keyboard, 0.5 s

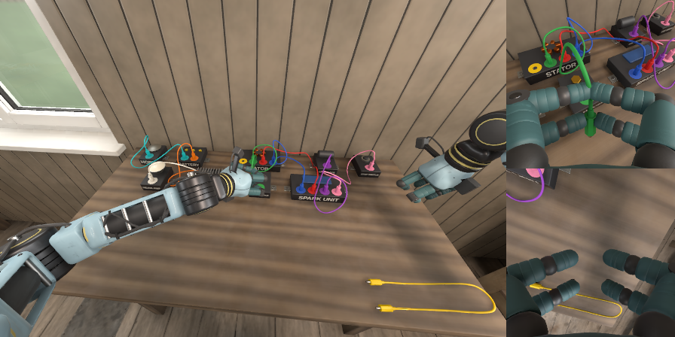R 411 382 314, -5 98 17, 96 1 26, 22, tips 19 -19 109, 19 19 109, -19 19 109, -19 -20 109. L 2 393 398, 50 48 72, 83 -2 -56, 0, tips 19 4 106, 19 -5 106, -19 -11 107, -19 11 107. Base. Camera 527, 0 68 74, 100 0 0

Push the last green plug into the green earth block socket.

R> x1 L> d27 f30 w48 i12 e1 l7
